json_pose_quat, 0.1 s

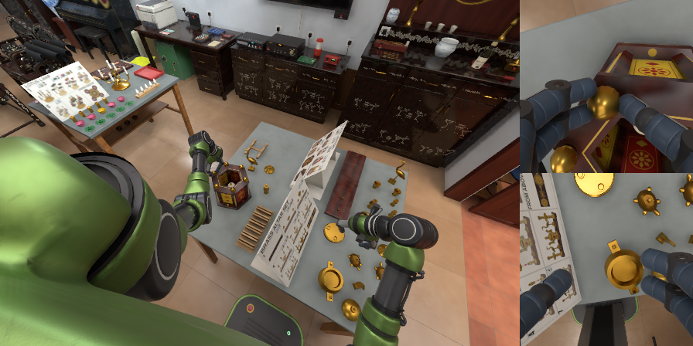R 464 -126 1146, 17 -2 -99, -9 -100 0, 53, tips 0 -36 145, 12 35 146, -12 34 146. L 555 549 985, -20 8 -98, 92 -33 -21, 17, tips 0 17 145, 12 -16 146, -12 -17 146. Base. Head 28 53. Camera 101 37 1820, 53 28 -80, 47 -88 0
{"right": {"position": [0.464, -0.126, 1.146], "rotation": [0.006, 0.995, -0.046, 0.085], "gripper": 0.053, "thumb": [0.000, -0.036, 0.145], "index": [0.012, 0.035, 0.146], "middle": [-0.012, 0.034, 0.146]}, "left": {"position": [0.555, 0.549, 0.985], "rotation": [0.089, -0.814, -0.572, 0.058], "gripper": 0.017, "thumb": [0.000, 0.017, 0.145], "index": [0.012, -0.016, 0.146], "middle": [-0.012, -0.017, 0.146]}, "base": [0.000, 0.000, 0.000], "head": [0.489, 0.919]}

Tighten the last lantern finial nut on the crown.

{"right": {"position": [0.464, -0.127, 1.146], "index": [0.012, 0.035, 0.147], "middle": [-0.012, 0.035, 0.146]}, "left": {"position": [0.554, 0.547, 0.985], "rotation": [0.102, -0.947, -0.302, 0.032], "gripper": 0.002, "thumb": [0.000, 0.003, 0.140], "index": [0.012, -0.008, 0.143], "middle": [-0.012, -0.006, 0.142]}, "head": [0.487, 0.919]}
